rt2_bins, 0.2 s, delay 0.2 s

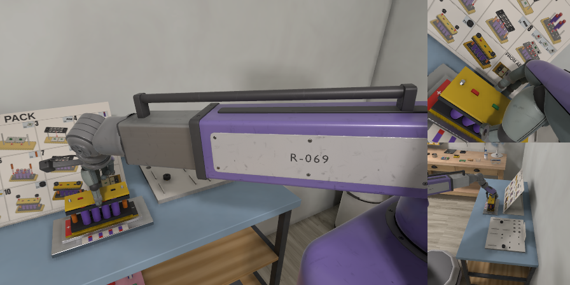R 607 399 922, -1 -1 -100, 100 -3 -1, 52, tips 16 13 122, 24 79 123, 6 79 123, -8 28 64, -17 31 56. Base. Camera -9 408 1317, 79 -45 -42, -50 -87 0

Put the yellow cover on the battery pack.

0 128 128 136 128 128 128 103 128 127 128 128 129 128 128 129 128 130 128 128 128 128 128 128 128 128
